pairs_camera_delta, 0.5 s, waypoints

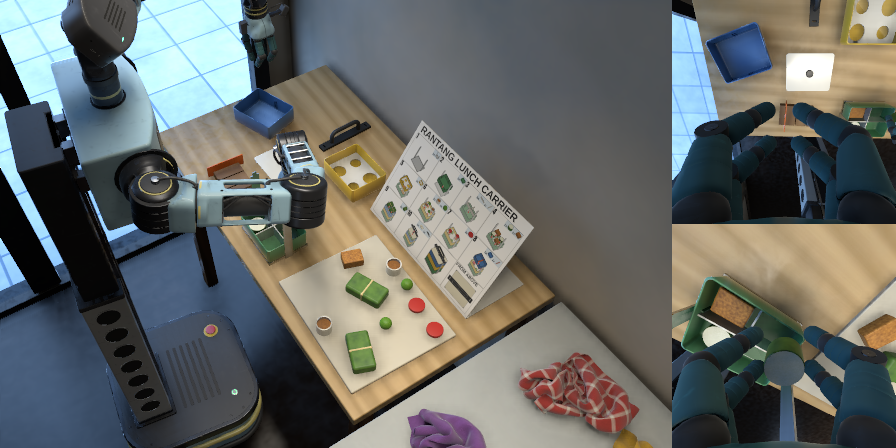R -101 -43 1811, 0 63 78, 93 29 -24, 35, tips 19 -26 131, 19 26 131, -19 27 131, -19 -27 131. L -197 -440 1850, 0 63 78, 56 65 -52, 15, tips 19 15 131, 19 -15 131, -19 -15 131, -19 15 131. Base. Camera 2312, 0 -63 -78

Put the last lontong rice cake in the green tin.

R: position x=-14 y=+13 z=+26 rotation rx=+0.2 ry=-0.6 rz=-0.5 grip=+1 thumb thumb_x=+0 thumb_y=-1 thumb_z=+0 index index_x=+0 index_y=+1 index_z=+0 middle middle_x=+0 middle_y=-7 middle_z=-2 ring ring_x=+0 ring_y=+7 ring_z=-2 | L: position x=+1 y=+1 z=-1 grip=+1 thumb thumb_x=+0 thumb_y=+1 thumb_z=+0 index index_x=+0 index_y=+0 index_z=+0 middle middle_x=+0 middle_y=+0 middle_z=+0 ring ring_x=+0 ring_y=+0 ring_z=+0 | base forward=+0 left=+0 turn_left=+0.0
